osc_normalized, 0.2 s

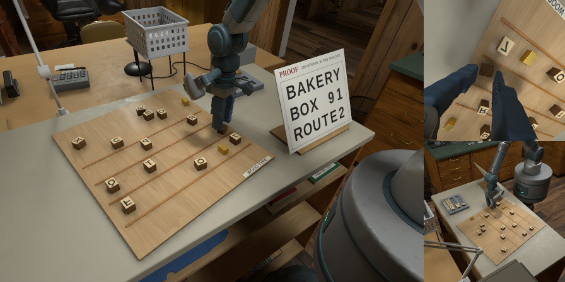R 543 27 45, -2 8 -100, -20 98 9, 33. Base. Camera 140 489 514, 51 -55 -66, -72 -70 3

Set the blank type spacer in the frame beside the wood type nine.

[0.003, -0.008, -0.054, 0.000, 0.000, 0.000, 0.26, 0.000, 0.000, 0.000]
